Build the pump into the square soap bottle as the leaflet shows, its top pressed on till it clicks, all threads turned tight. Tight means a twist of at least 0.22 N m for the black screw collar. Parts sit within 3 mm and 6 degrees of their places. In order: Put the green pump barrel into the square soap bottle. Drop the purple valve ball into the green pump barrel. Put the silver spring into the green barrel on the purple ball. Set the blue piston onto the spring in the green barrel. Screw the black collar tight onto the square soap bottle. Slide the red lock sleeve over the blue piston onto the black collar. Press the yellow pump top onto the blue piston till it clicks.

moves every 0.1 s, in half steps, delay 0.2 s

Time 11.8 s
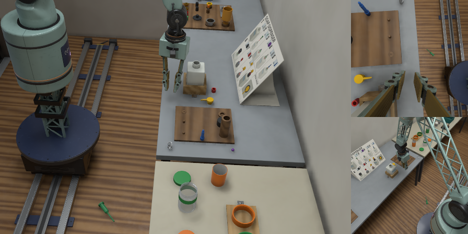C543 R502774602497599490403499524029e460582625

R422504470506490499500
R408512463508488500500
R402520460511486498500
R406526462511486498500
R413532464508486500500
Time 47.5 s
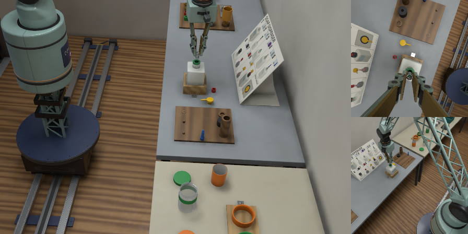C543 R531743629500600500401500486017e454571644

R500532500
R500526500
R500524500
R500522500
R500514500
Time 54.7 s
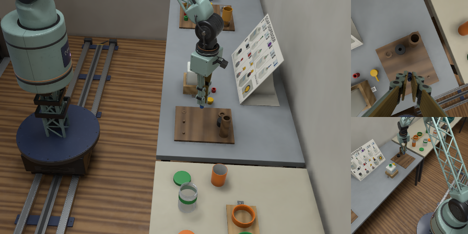C543 R535758567501600499450499413011e459590606

R497462595504472503500
R497464595502472502500
R496466597502470502500
R494468599504470503500
R494472599504470503500
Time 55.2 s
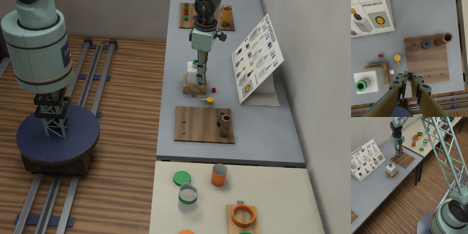C543 R534747594501600498476499403011e455578623

R496476599504470501500
R496480599504472503500
R497486593504474503500
R495494585504476501500
R498506561502480500500
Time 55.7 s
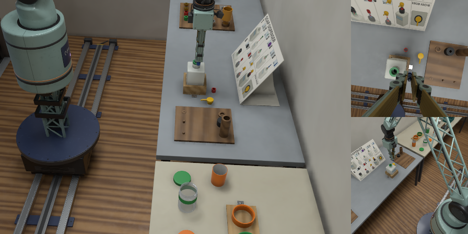C543 R532741620500600499503499400011e453571639

R499514535502488500500
R501512515504494501500
hold
hold
R500502500
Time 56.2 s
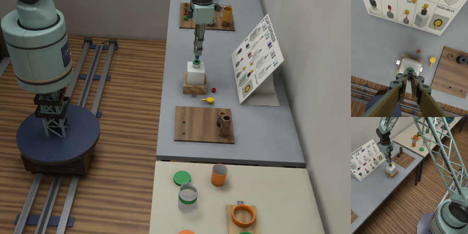C543 R531742629500600500514500401011e454570644

hold
hold
R498512498
R498526498
R500530498
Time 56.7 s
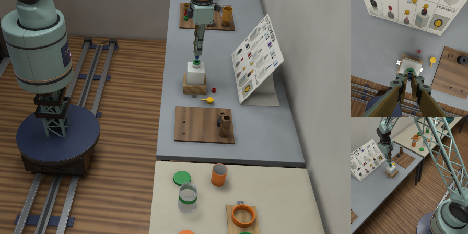C543 R531743629500600500514500401011e454571644

R500522500
R500518500
R500518500
R500518500
R500516502
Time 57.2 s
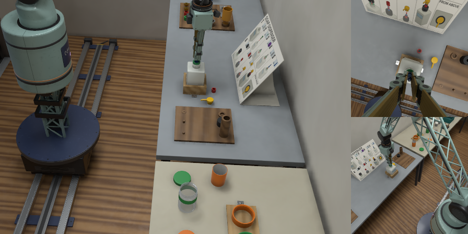C543 R531750629500600500514500401011e457574643

R500510500
hold
hold
R498504500
R498500502500500500514
